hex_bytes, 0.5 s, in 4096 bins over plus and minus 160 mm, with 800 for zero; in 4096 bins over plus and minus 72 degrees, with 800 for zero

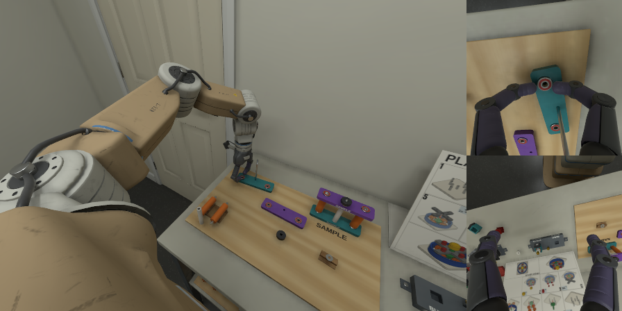R 387 240 -50, 0 100 0, -67 0 75, 126, tips 0 -74 146, 0 74 147. L 34 524 516, 0 100 0, 58 0 81, 20, tips 0 19 130, 0 -18 131. Base. Head 48 39. Camera 548, 0 63 78, 100 0 0

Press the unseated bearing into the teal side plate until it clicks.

800800800800800800000800800800800800800800800800800800800F2B8007D680180085D801800800800800800
